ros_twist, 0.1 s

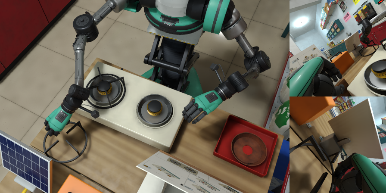R 771 -266 104, 11 -43 -90, 98 -10 17, 0, tips 17 41 123, 21 56 126, 6 54 125, -13 48 120, -27 52 110. L 549 229 201, 41 -39 -83, -69 47 -56, 14, tips 15 -32 124, 21 -61 125, 4 -61 126, -12 -62 121, -28 -64 109. Base. Camera 1040 279 1150, -46 -22 -86, -38 93 -3

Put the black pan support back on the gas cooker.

right_twist: {linear: {x: -0.011, y: 0.097, z: 0.057}, angular: {x: -0.02, y: 0.02, z: 0.18}}
right_gripper: {position: 0.000}
right_thumb: {thumb_x: 0.000, thumb_y: 0.000, thumb_z: 0.000}
right_index: {index_x: 0.000, index_y: 0.000, index_z: 0.000}
right_middle: {middle_x: 0.000, middle_y: 0.000, middle_z: 0.000}
right_ring: {ring_x: 0.000, ring_y: 0.000, ring_z: 0.000}
right_little: {little_x: 0.000, little_y: 0.000, little_z: 0.000}
left_twist: {linear: {x: 0.000, y: 0.000, z: 0.000}, angular: {x: 0.00, y: 0.00, z: 0.00}}
left_gripper: {position: 0.014}
left_thumb: {thumb_x: 0.000, thumb_y: 0.000, thumb_z: 0.000}
left_index: {index_x: 0.000, index_y: 0.000, index_z: 0.000}
left_middle: {middle_x: 0.000, middle_y: 0.000, middle_z: 0.000}
left_ring: {ring_x: 0.000, ring_y: 0.000, ring_z: 0.000}
left_little: {little_x: 0.000, little_y: 0.000, little_z: 0.000}
cmd_vel: {linear: {x: 0.000, y: 0.000}, angular: {z: 0.00}}
